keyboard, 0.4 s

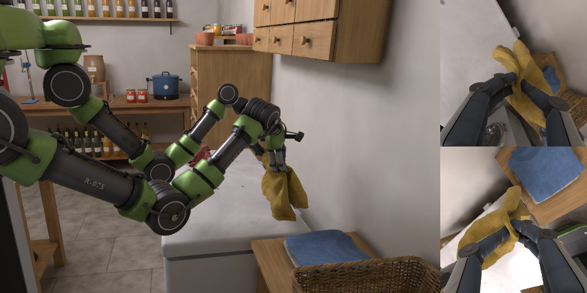R 195 379 913, 26 95 18, -36 27 -89, 0, tips 0 -13 145, 12 2 147, -12 6 147. L 163 377 1044, 33 94 -2, 82 -30 -49, 2, tips 0 15 146, 12 -4 148, -12 -5 147. Base. Camera 1484, 0 32 95, 100 -1 0

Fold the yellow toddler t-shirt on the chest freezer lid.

R> d42 r1 s33 e1 l2 L> d43 r1 s33 i1 l2 x2
